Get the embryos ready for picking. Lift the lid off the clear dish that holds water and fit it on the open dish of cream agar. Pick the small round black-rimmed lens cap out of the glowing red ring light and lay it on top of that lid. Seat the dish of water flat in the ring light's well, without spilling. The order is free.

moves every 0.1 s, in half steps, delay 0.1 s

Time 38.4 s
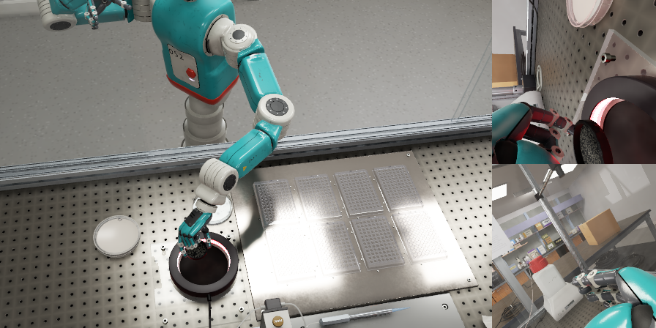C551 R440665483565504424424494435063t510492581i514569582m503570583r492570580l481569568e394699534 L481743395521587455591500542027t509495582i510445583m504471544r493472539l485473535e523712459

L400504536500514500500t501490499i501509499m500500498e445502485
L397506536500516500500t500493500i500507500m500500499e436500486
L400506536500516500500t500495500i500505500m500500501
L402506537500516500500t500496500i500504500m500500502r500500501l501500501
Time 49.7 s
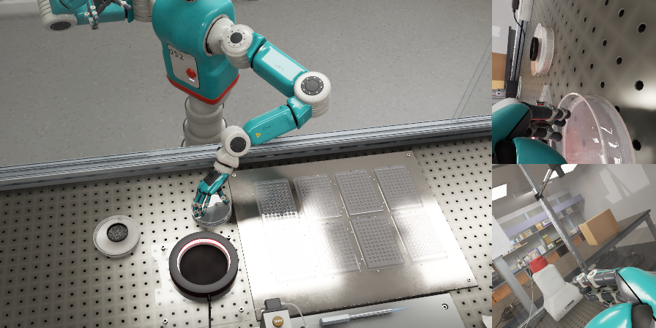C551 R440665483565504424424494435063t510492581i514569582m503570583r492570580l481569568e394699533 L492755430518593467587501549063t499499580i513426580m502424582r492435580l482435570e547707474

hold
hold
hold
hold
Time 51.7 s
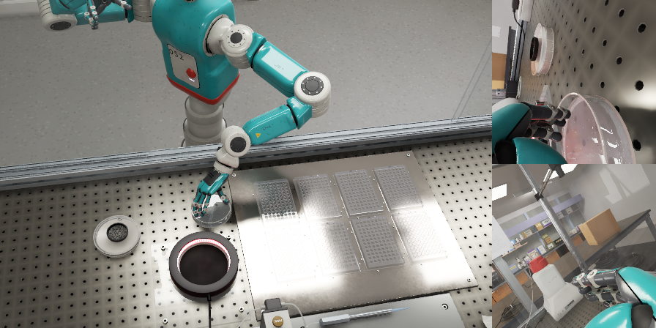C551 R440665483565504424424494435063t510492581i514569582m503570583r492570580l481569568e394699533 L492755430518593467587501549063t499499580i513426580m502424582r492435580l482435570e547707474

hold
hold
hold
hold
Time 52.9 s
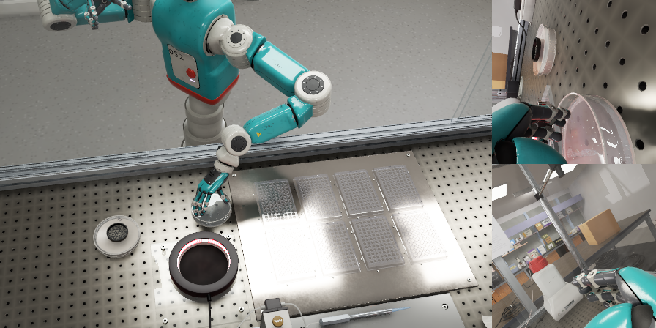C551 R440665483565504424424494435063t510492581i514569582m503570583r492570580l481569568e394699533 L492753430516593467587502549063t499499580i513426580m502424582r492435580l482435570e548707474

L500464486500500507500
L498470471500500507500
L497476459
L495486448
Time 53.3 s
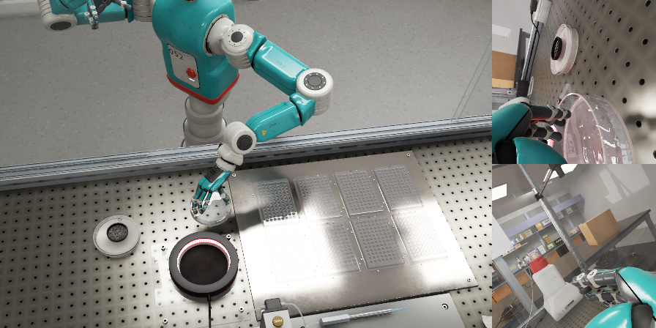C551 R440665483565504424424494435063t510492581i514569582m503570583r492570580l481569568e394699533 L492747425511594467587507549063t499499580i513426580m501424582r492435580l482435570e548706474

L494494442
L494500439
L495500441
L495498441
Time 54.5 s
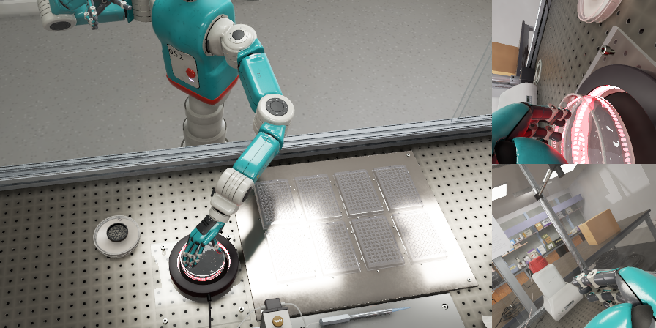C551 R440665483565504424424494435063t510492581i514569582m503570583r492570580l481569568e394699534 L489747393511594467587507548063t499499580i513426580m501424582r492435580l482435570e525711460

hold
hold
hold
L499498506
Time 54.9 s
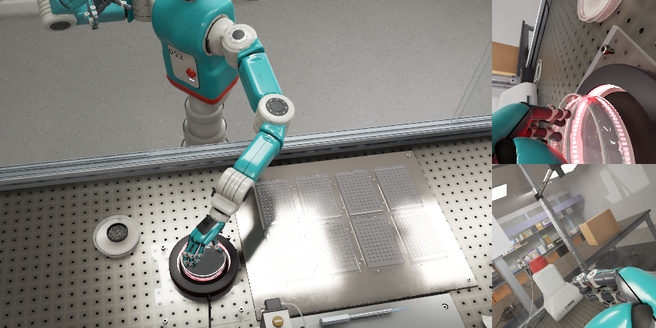C551 R440665483565504424424494435063t510492581i514569582m503570583r492570580l481569568e394699534 L489747393511594467587507549063t499499580i513426580m501424582r492435580l482435570e525711460

L497498507
hold
hold
hold
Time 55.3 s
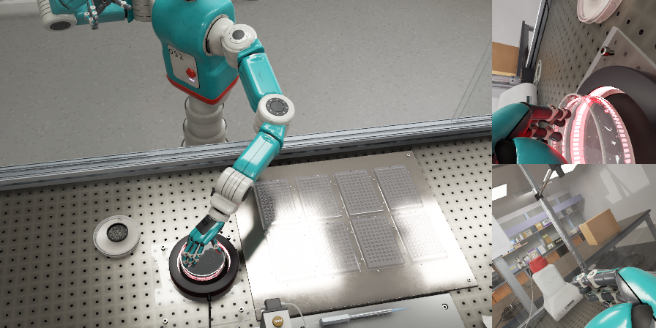C551 R440665483565504424424494435063t510492581i514569582m503570583r492570580l481569568e394699534 L489747393511594467587507549063t499499580i513426580m501424582r492435580l482435570e525711460

L500510504498500501500
L500522504497500502500
L500528504
L499524503497500499500
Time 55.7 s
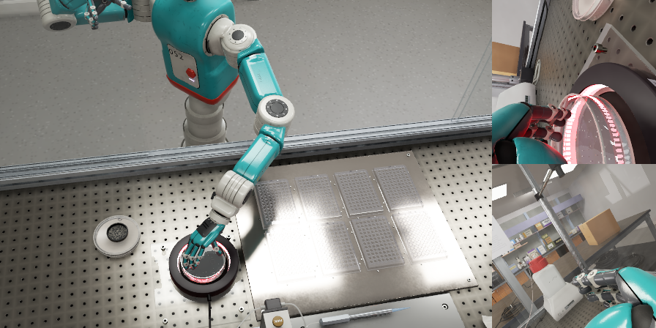C551 R440665483565504424424494435063t510492581i514569582m503570583r492570580l481569568e394699534 L489750393510594466587508548063t499499580i513426580m501424582r492435580l482435570e525713460

L499518503497500499500
L499512506
L499504506
hold
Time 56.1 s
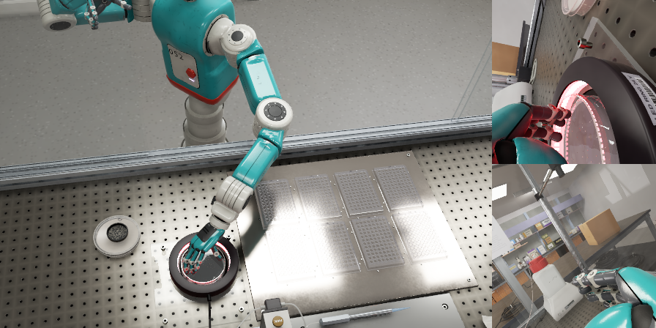C551 R440665483565504424424494435063t510492581i514569582m503570583r492570580l481569568e394699534 L489754393510593465587509548063t498499580i513426580m501424582r492435580l482435570e525715460

hold
hold
L499496503t512502502i501509503m501511501r500502500l500502501
L498496501
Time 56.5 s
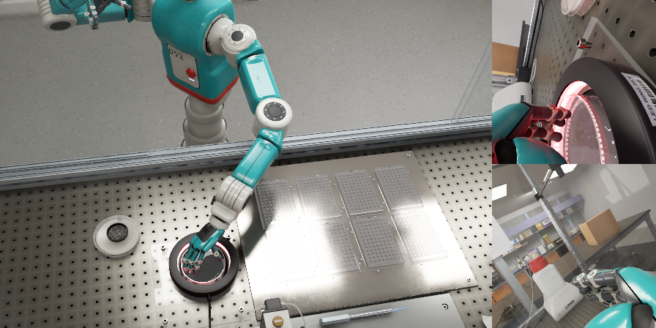C551 R440665483565504424424494435063t510492581i514569582m503570583r492570580l481569568e394699534 L489754393510593465587508548063t500500581i513427580m501425582r492435580l482436570e525715460

L499496498
L499494498t503499500i500502500m501506500r500501500
L498492501i500501499m501504500
L498492501i500500499
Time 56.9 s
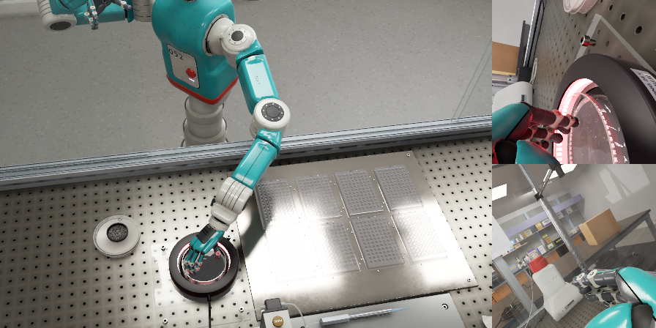C551 R440665483565504424424494435063t510492581i514569582m503570583r492570580l481569568e394699534 L489754392510593465587509548055t510501582i514438584m503436582r492437580l482437571e523715460

L498490501i500499498
L499486503i500498498
L500470504
L500450507t501490500i500500501m500504500r500505500l500503501
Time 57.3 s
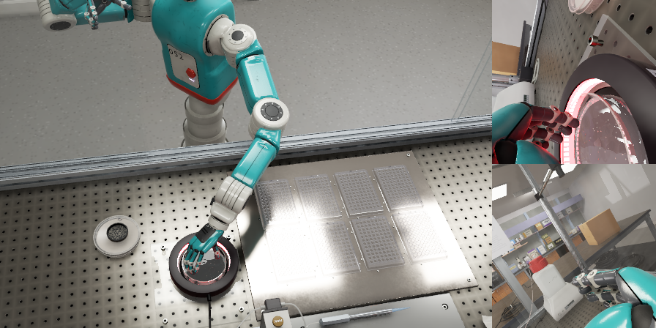C551 R440665483565504424424494435063t510492581i514569582m503570583r492570580l481569568e394699534 L489751391510593465587509548053t510501582i514438583m503437583r492437580l482437571e523714459

L502430522t500499500i501500500m499500500r500500501l500499500
L508420542t500502500i500501500m500499500r500499500
L513420561i500500499m500498500l500498499
L514428570
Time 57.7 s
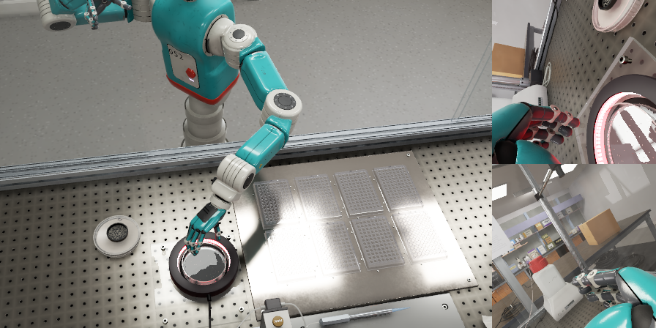C551 R440665483565504424424494435063t510492581i514569582m503570583r492570580l481569568e394699534 L490737396510593465587509548051t510499582i514438583m503438583r492438580l482437570e529709461

L513444561
L509460544
L505478526l500501500
hold
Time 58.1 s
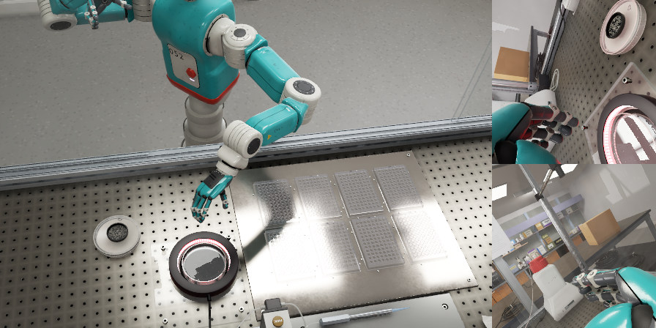C551 R440665483565504424424494435063t510492581i514569582m503570583r492570580l481569568e394699534 L492726407510593465587509548053t510501582i514438583m503438583r492437580l482437570e539705466

Ll500501501
hold
hold
Ll500499500
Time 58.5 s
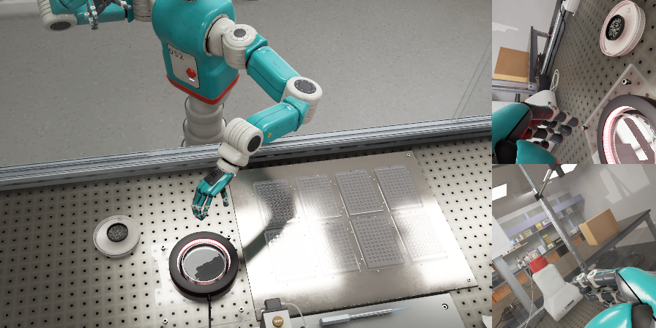C551 R440665483565504424424494435063t510492581i514569582m503570583r492570580l481569568e394699534 L493726407510593465587509548053t510501582i514438583m503438583r492437580l482438571e540705467

hold
hold
hold
hold
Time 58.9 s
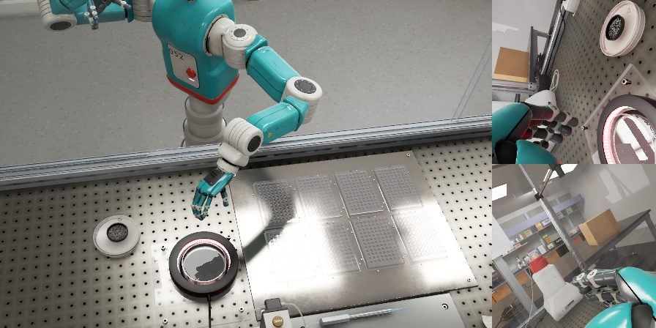C551 R440665483565504424424494435063t510492581i514569582m503570583r492570580l481569568e394699534 L493726407510593465587509548053t510501582i514438583m503438583r492437580l482437571e540705467

hold
hold
hold
hold
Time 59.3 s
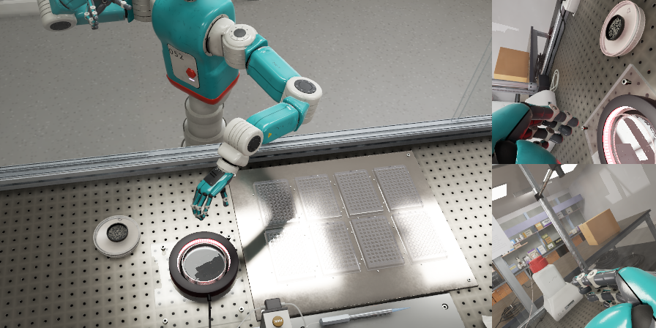C551 R440665483565504424424494435063t510492581i514569582m503570583r492570580l481569568e394699534 L493726407510593465587509548053t510501582i514438583m503438583r492437580l482437571e539705467

hold
hold
hold
hold
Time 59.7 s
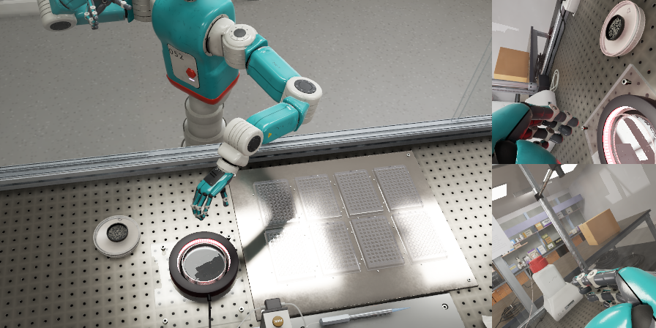C551 R440665483565504424424494435063t510492581i514569582m503570583r492570580l481569568e394699534 L493726407510593465587509548053t510501582i514438583m503438583r492437580l482437571e539705467

done
